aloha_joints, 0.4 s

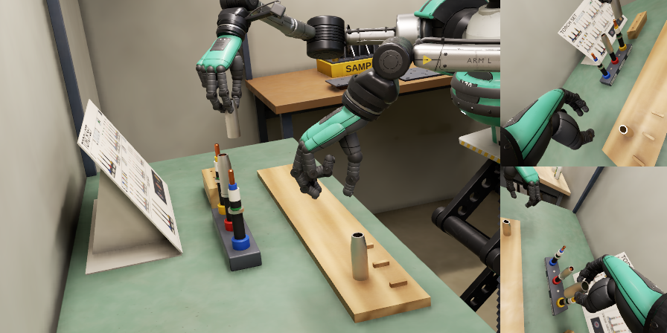R joints 98 29 -66 74 85 -77 -2, 611 -64 254, -1 1 -100, 69 72 0, 17, tips 15 30 124, 24 61 125, 5 62 125, -10 43 56, -22 42 51. L joints 124 74 -110 105 98 -58 1, 523 289 179, 0 1 -100, -87 50 1, 34, tips 15 -22 124, 24 -71 125, 6 -71 125, -10 -40 66, -21 -39 59. Torso joints 250. Base. Camera 774 1106 519, -15 -93 -32, -97 20 -12
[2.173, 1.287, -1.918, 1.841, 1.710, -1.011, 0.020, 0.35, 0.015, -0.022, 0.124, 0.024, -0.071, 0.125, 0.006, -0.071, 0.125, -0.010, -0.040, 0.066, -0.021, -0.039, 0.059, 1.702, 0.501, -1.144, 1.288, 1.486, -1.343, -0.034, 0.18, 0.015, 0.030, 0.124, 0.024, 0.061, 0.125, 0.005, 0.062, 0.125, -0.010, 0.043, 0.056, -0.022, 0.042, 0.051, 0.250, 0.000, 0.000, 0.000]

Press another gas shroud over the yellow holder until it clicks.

[2.174, 1.288, -1.917, 1.843, 1.710, -1.012, 0.021, 0.36, 0.015, -0.022, 0.124, 0.024, -0.072, 0.125, 0.006, -0.071, 0.125, -0.010, -0.041, 0.065, -0.022, -0.039, 0.059, 1.708, 0.438, -1.121, 1.061, 1.516, -1.350, -0.249, 0.02, 0.017, 0.047, 0.119, 0.022, 0.052, 0.122, 0.005, 0.053, 0.121, -0.010, 0.043, 0.055, -0.021, 0.041, 0.052, 0.250, 0.000, 0.000, 0.000]
